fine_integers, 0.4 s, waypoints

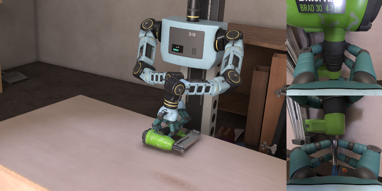R 492 160 582, 30 26 -92, 5 -97 -26, 13, tips 19 -13 108, 19 16 109, -19 14 109, -19 -12 108. L 601 157 587, 9 -11 -99, 2 -99 11, 20, tips 19 19 128, 19 -18 130, -19 -19 129, -19 18 129. Camera 2015 886 1324, -81 -48 -33, -52 85 4
49249,15969,58237,-28416,-102,-4460,1291,1850,-1341,10833,1857,1570,10888,-1857,1353,10874,-1857,-1209,10846,60112,15683,58677,30242,401,1420,2027,1876,1887,12836,1857,-1760,12995,-1857,-1875,12886,-1857,1789,12924

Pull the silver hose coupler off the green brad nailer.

46820,15968,58050,-28432,-78,-4417,0,1858,274,9462,1857,-736,8638,-1857,-839,8657,-1857,854,8659,60613,15747,59345,30228,374,1574,0,1883,-741,11554,1857,2414,10074,-1857,2052,10421,-1857,-2231,10288
